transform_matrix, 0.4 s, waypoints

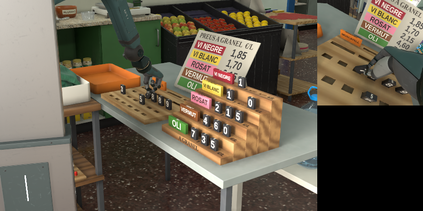R 471 -477 839, 27 11 -96, 28 -96 -3, 0, tips 15 36 125, 16 59 126, 7 43 66. Base. Camera -1323 -152 1398, 93 -18 -33, -20 -98 -1
matrix: 0.920 0.279 0.274 0.471 0.260 -0.960 0.105 -0.477 0.292 -0.026 -0.956 0.839; gripper: 0.000; thumb: 0.015 0.036 0.125; index: 0.016 0.059 0.126; middle: 0.007 0.043 0.066
base: 0.000 0.000 0.000

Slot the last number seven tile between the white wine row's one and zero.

matrix: 0.920 0.281 0.274 0.470 0.261 -0.959 0.107 -0.478 0.293 -0.026 -0.956 0.872; thumb: 0.016 0.044 0.122; index: 0.017 0.051 0.123; middle: 0.007 0.044 0.064
